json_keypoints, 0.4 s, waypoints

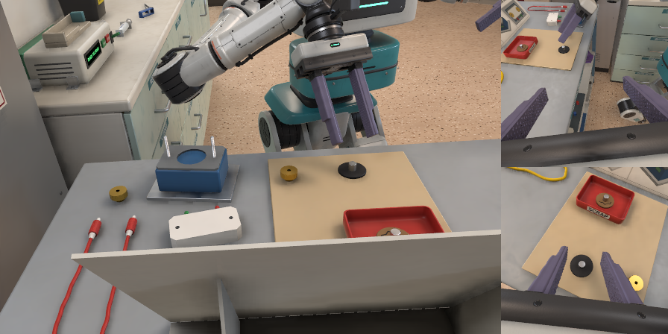R 499 -234 83, 64 1 -77, 1 -100 0, 56. L 451 110 188, -9 -82 -56, -100 4 9, 128. Camera 1065 -589 449, -80 24 -55, 32 95 -6
{"right": {"points": [421.8, -234.6, 175.1, 498.2, -195.6, 83.0, 499.2, -272.0, 83.1]}, "left": {"points": [460.9, 209.1, 254.9, 377.0, 113.6, 194.0, 524.3, 107.0, 181.2]}}

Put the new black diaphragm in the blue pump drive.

{"right": {"points": [426.1, -233.6, 151.8, 502.9, -206.6, 59.7, 503.4, -259.0, 59.7]}, "left": {"points": [460.8, 209.2, 255.0, 377.0, 113.6, 194.1, 524.3, 107.1, 181.3]}}
